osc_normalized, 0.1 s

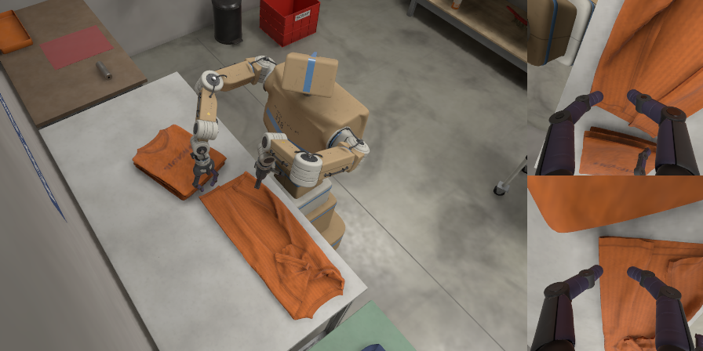R 475 -66 92, 5 14 -99, -100 0 -5, 32, tips 0 -25 146, 0 24 147. L 287 55 114, -2 -16 -99, 83 55 -11, 32, tips 0 24 146, 0 -24 147. Base. Camera 904 838 1558, -36 -45 -82, -80 60 3

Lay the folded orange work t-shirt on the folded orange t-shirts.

[0.016, -0.001, -0.006, 0.000, 0.000, 0.000, 0.49, 0.000, 0.000, 0.000, 0.000, 0.000, 0.000, -0.005, -0.042, -0.018, -0.019, -0.020, -0.092, 0.50, 0.000, 0.000, 0.000, 0.000, 0.000, 0.000, 0.000, 0.000, 0.000]
